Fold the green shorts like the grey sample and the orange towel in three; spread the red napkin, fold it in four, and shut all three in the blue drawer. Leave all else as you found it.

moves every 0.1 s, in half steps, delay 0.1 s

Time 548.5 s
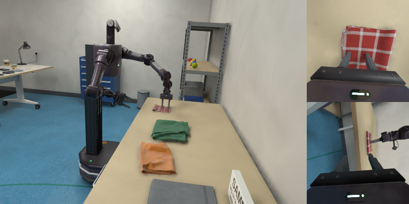C517 R461648700591540507541409494066e395604625 L537653698497598481401500514045e492553762

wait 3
L497500502
L498502501
hold
L497500502
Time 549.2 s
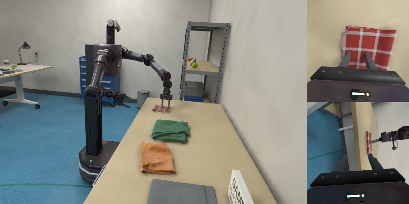C517 R461648700591540507541409494066e395604625 L537654697497598481401500514045e492554761

L497502502
L497502502500500500497
L497502502500500500490
L497502502500500500497
L497502502500500500490
L497502502500500500490
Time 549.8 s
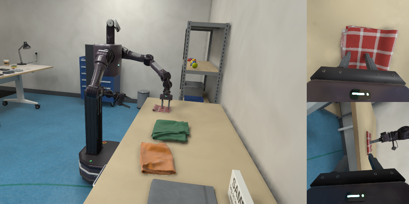C517 R461648700591540507541409494066e395604625 L537654697497598481401500514045e492554761

L497502502501500502509
hold
L497502502498500501500
hold
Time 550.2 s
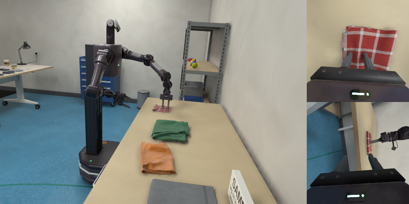C517 R461648700591540507541409494066e395604625 L537654697497598481401500514035e491554760

hold
hold
L495502503
L489504504
